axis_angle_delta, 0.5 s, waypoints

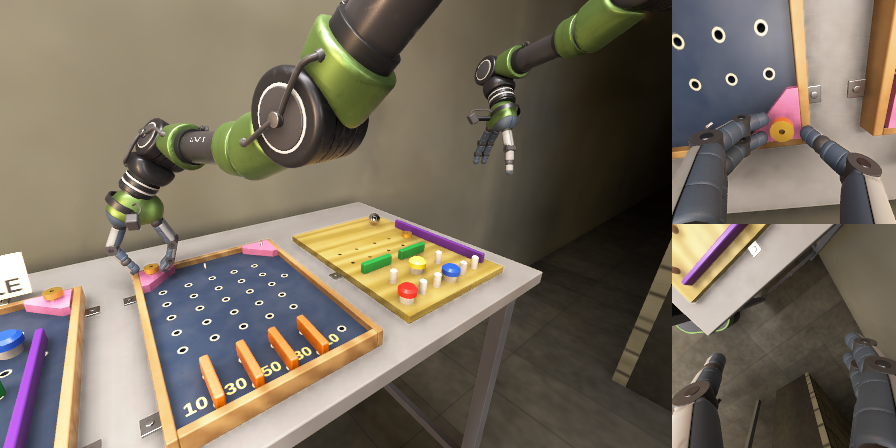R 686 -51 185, 0 0 -100, 100 0 0, 126, tips 0 -75 146, 12 74 147, -12 74 147. L 436 750 39, 0 0 -100, -33 94 0, 34, tips 0 26 145, 12 -25 146, -12 -25 146. Base. Camera -129 412 336, 93 -5 -36, -5 -100 0

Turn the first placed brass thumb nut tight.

right position: 0.0 0.0 0.0
left position: 0.0 -0.1 0.1; rotation: -0.01 0.00 1.00 13.2; gripper: 3.5; thumb: 0.0 0.0 0.0; index: 0.0 0.0 0.0; middle: 0.0 -0.1 0.0
base: 0.0 0.0 0.0
